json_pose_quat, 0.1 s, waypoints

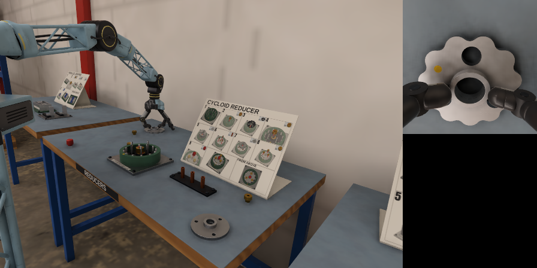R 883 -391 22, 0 0 -100, 29 -96 0, 39, tips 0 -32 158, 30 106 170, 0 30 160, -30 106 171. Camera -581 -553 432, 95 -8 -29, -7 -100 5
{"arm": {"position": [0.883, -0.391, 0.022], "rotation": [0.001, -0.989, -0.148, 0.001], "gripper": 0.039, "thumb": [0.000, -0.032, 0.158], "index": [0.030, 0.106, 0.170], "middle": [0.000, 0.030, 0.160], "ring": [-0.030, 0.106, 0.171]}}

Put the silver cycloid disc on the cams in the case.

{"arm": {"position": [0.883, -0.390, 0.023], "rotation": [0.003, -0.989, -0.151, 0.002], "gripper": 0.024, "thumb": [0.000, -0.017, 0.151], "index": [0.030, 0.102, 0.173], "middle": [0.000, 0.006, 0.149], "ring": [-0.030, 0.102, 0.173]}}
